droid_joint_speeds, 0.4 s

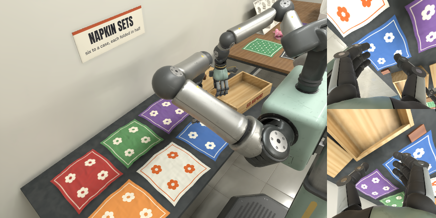R joints 130 35 -125 115 -68 24 21, 486 -194 155, 0 -1 -100, -80 60 -1, 57, tips 0 -40 145, 23 35 147, 0 35 147, -23 35 147. L joints 126 23 -110 116 -70 27 -34, 447 75 179, 0 0 -100, 81 -59 0, 57, tips 0 40 145, 23 -35 146, 0 -35 146, -23 -35 146. Torso joints 652. Base. Camera -48 758 934, 55 -53 -64, -74 -67 -9

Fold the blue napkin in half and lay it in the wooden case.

[-0.03, -0.24, 0.11, 0.20, 0.17, -0.04, -0.20, 0.55, 0.000, 0.005, -0.001, 0.000, 0.004, 0.000, 0.000, 0.004, 0.000, 0.000, 0.004, 0.000, -0.10, 0.05, 0.01, 0.13, 0.01, -0.14, 0.77, 0.55, 0.000, -0.006, 0.002, 0.000, -0.004, 0.001, 0.000, -0.004, 0.001, 0.000, -0.004, 0.001, 0.001, 0.000, 0.000, 0.000]
